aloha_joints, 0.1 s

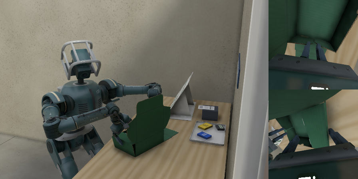R joints 90 31 -80 101 101 -72 70, 445 0 95, 1 49 -87, -1 -87 -49, 102. L joints 89 50 -77 106 93 -101 -34, 446 222 78, 2 -1 -100, -100 0 -2, 21. Torso joints 247. Base. Camera 1428 -951 768, -67 69 -28, 72 70 -1
[1.558, 0.881, -1.352, 1.847, 1.615, -1.758, -0.599, 0.19, 1.567, 0.544, -1.395, 1.771, 1.762, -1.258, 1.228, 0.93, 0.247, 0.000, 0.000, 0.000]

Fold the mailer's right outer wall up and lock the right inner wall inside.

[1.542, 0.880, -1.367, 1.838, 1.601, -1.747, -0.609, 0.21, 1.640, 0.466, -1.467, 1.718, 1.752, -1.341, 1.263, 0.90, 0.244, 0.000, 0.000, 0.000]
